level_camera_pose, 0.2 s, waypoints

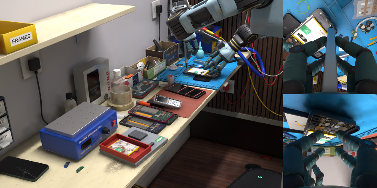R 274 601 1542, -71 70 6, -7 0 -100, 20, tips 19 -18 131, 19 18 131, -19 18 131, -19 -18 131. L 199 558 1622, 19 98 5, -37 2 93, 7, tips 19 13 131, 19 -10 131, -19 -4 129, -19 6 130. Base. Camera 645, -2 42 91, 100 5 0
R568650636429570506493500400020t500500500i500500500m500500500r500500500 L550640656519598505463502593007t500500500i500500500m500500500r500500500 B500500500

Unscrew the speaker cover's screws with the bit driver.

R568653636429571505493500400025t501498501i500503501 L550640653519598492529503596000t499484493i499525486m500518489r500479488
